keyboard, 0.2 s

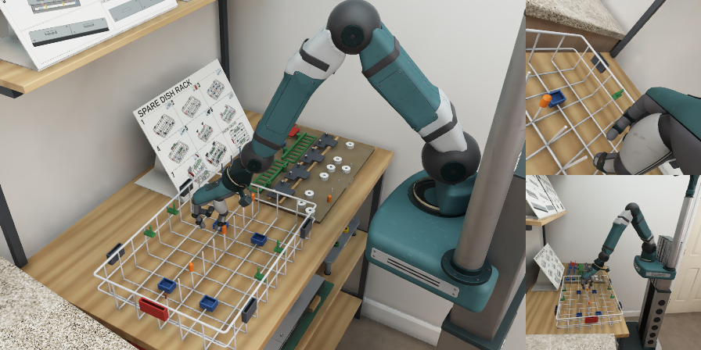R -128 868 995, -2 100 -1, -98 -2 19, 11, tips 15 28 124, 15 65 125, 6 44 74. Base. Camera 998, 0 58 81, 100 0 0

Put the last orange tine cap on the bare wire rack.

> d21 r4 w37 e4
